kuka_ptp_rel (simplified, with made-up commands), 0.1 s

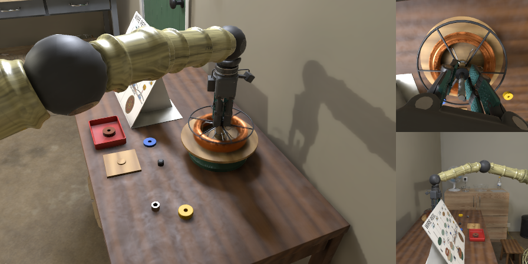R joints 108 20 41 45 -47 -76 -124, 1017 -310 136, 0 0 -100, -70 -71 0, 27. Torso joints 582. Camera 360 -819 697, 59 54 -60, 70 -72 4

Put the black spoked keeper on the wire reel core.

GRIP(46.0)
